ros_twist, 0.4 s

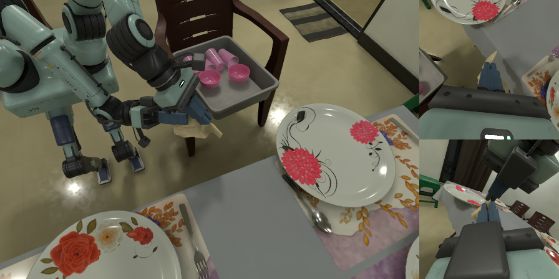R 391 343 863, 59 78 21, 54 -57 62, 6. L 424 383 886, 41 46 -79, 70 -71 -5, 2. Camera 715 265 1333, -45 21 -87, 38 92 2

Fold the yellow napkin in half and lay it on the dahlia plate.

right_twist: {linear: {x: -0.006, y: -0.001, z: 0.011}, angular: {x: 0.16, y: 0.67, z: -0.01}}
right_gripper: {position: 0.002}
left_twist: {linear: {x: 0.000, y: 0.000, z: 0.000}, angular: {x: 0.00, y: 0.00, z: 0.00}}
left_gripper: {position: 0.000}
